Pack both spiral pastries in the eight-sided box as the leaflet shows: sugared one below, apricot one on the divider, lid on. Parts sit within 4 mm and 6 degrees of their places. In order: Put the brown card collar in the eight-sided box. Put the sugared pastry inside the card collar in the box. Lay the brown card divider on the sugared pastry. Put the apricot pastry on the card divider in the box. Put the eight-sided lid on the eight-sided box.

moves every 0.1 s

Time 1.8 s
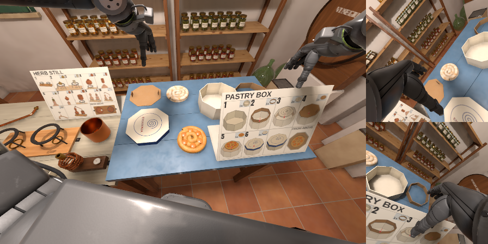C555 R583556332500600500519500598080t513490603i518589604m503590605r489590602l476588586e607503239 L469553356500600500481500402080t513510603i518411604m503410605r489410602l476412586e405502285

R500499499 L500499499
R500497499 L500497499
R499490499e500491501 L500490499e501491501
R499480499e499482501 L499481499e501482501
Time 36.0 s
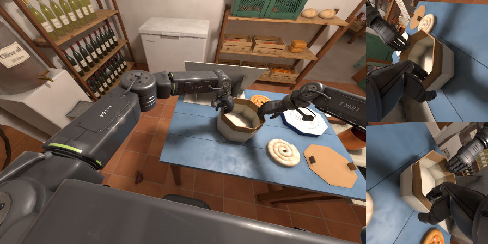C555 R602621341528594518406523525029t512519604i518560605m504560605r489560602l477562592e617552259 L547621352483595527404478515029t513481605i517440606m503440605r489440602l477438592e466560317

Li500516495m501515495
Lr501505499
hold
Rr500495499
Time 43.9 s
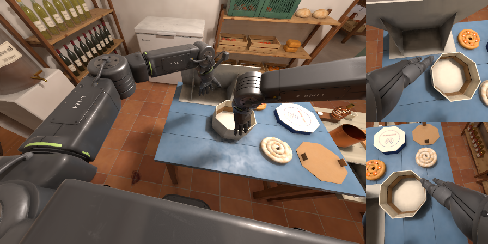C555 R550598329484571569559563449041t558573573i528622580m505632582r480624578l459604569e602522273 L537598355549570448509436423039t558426573i529380581m504369584r480376578l459396568e456551319

B493450481
B493444479
B492441478
B492441477
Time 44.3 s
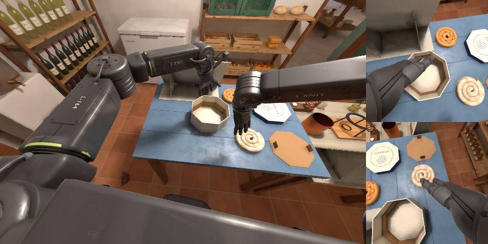C555 R550598330484570569558563449041t558573573i528622580m505632582r480624578l459604569e598522275 L536598355549570448509437423039t558426573i529380581m504369584r480376578l459396568e451551320

B492443478
B493447480
B494453482
B495461485
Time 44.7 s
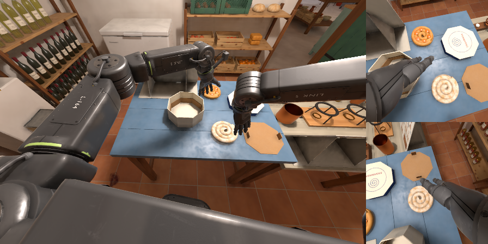C555 R549598330483570569558564449041t558573573i528622580m505632582r480624578l459604569e596522276 L536598355548570448509437423039t558426573i529380581m504369584r480376578l459396568e450551320

R496499500500500499500 B496471489
B497482493
hold
hold
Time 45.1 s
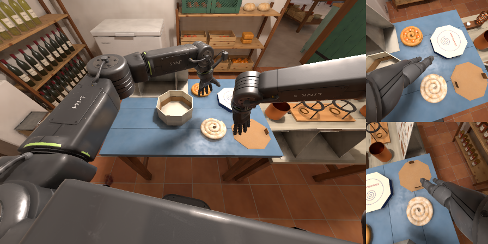C555 R549598330484570569559563450041t558573573i528622580m505632582r480624578l459604569e595522276 L535598355548570448509437423039t558426573i529380581m504369584r480376578l459396568e449551321

hold
hold
hold
R502500498
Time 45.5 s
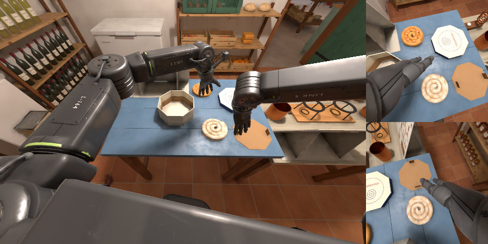C555 R550598330484570569559563449041t558573573i528622580m505632582r480624578l459604569e598522275 L536598355549570448509437423039t558426573i529380581m504369584r480376578l459396568e451551320

hold
hold
R498500500m500498502r500499501 L498500498r500501501l500501502
R495506505500499500500i500496504m500494508r501495506l501496505 L501506493i500502502m500504504r501505506l501505506
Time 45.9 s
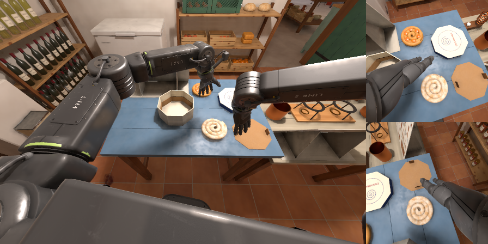C555 R550598330484570569559563449040t558573573i528622580m505631582r481624579l459604569e597522276 L536598355549570448509437423039t558426573i529380581m504369584r481376579l459396569e451551320

R492514509500498500500i499492509m500489512r501491510l502492509 L503514488500499500500i499507507m500509509r501509510l502508509
R490525513i499493507m500488512r501490510 L504525485m500508508r502511511l502508508
R490533513500498500500i499495504m500490508r501489510l502492507 L503534485500498500500i499505504m500505504r502512510l502510508
R493538509i499495503m500496503r501496504l501497503 L502538489i499504502m500504503r501505504l501504503
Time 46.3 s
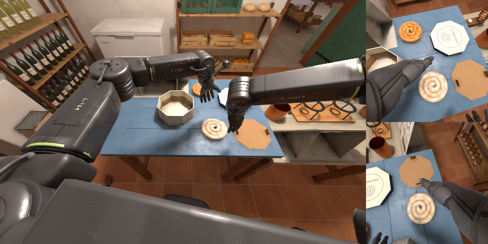C555 R547606334483571569560563450029t558573573i527611591m505618596r482613591l461595578e594527281 L538606351549570449510437423028t558426573i527389591m504381596r482388591l461406579e450554320

R496539504i500496502m500494504r501495504l501497503 L500539494i499504502m500505502r500505504l501504503
R498538500i501507493m500499501r500501499l500500499 L500538496i501493493m500492493r500502501
R500537498t499501499i501506494m500497502r500499500l500499501e492519511 L500537498t498499500i501497497m500498497r500505503l501503502
R500533498t498502499i500502497m500493504r501495503l501497502e494519509 L500533498i499506503m500507504r501508505l501505503
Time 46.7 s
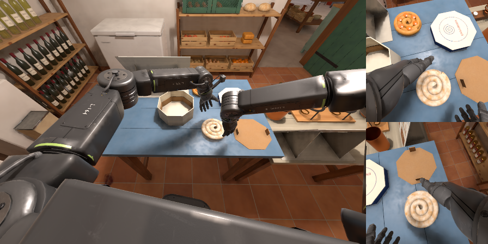C555 R546619335482571569560563451026t557574573i527611591m505615598r482610593l461593580e591535285 L538619349550570449511436423030t558426573i527388589m504380595r483394595l462410582e451561319

R500526498t496503499i499496502m500488507r501491506l502493504e495516507 L499527499t497498499i498512508m500514509r502512507l502507504
R500516498t496503499i499496502m500487506r501489506l502494504 L499517499t497498499m500511507r501511505l502507504
R499507499t496503499m500488505r501490505l502493504 Lt502501500i500499499m500498499r499494496l499496498
R499502499t504497501i500501498m500509495r499505497l499502499 Lt503502501
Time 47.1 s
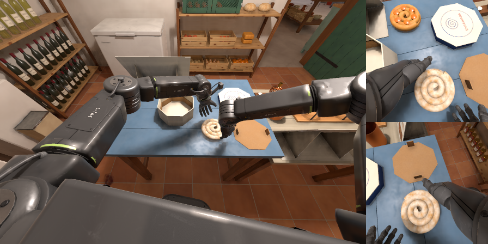C555 R546626335482570569560563451012t553577572i526604597m505600606r484598600l464586585e590539287 L538627349550570449511437423017t555424572i526398596m504392603r484403600l464416586e452565319

Ri501502497
Rt504497501i501503497r499507496
Ri501503497 L499499499
R500503499i500503497 L499503499
